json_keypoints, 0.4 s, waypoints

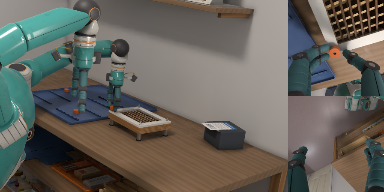R 292 -329 270, 0 0 -100, 0 100 0, 126, tips 0 -75 146, 12 74 147, -12 74 147. L 481 240 83, -1 0 -100, 8 -100 0, 29, tips 0 24 146, 12 -23 147, -12 -23 147. Base. Camera 177 -1576 637, 22 94 -26, 97 -20 11
{"right": {"points": [291.9, -328.5, 389.5, 292.0, -401.6, 269.5, 292.0, -255.5, 269.5], "thumb": [0.0, -74.9, 145.6], "index": [11.5, 73.6, 146.7], "middle": [-11.5, 73.6, 146.7]}, "left": {"points": [482.0, 239.4, 202.7, 483.2, 215.2, 82.6, 479.0, 264.2, 82.8], "thumb": [0.0, 23.7, 145.7], "index": [11.5, -22.5, 146.7], "middle": [-11.5, -22.6, 146.6]}, "base": [0.0, 0.0, 0.000]}

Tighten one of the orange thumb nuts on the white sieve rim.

{"right": {"points": [291.8, -328.7, 389.6, 291.9, -401.8, 269.6, 291.9, -255.7, 269.6]}, "left": {"points": [484.3, 241.1, 202.8, 503.7, 226.8, 82.7, 463.6, 254.8, 82.9], "thumb": [0.0, 23.6, 145.8], "index": [11.5, -22.6, 146.7], "middle": [-11.5, -22.7, 146.5]}, "base": [-0.2, 0.0, 0.000]}
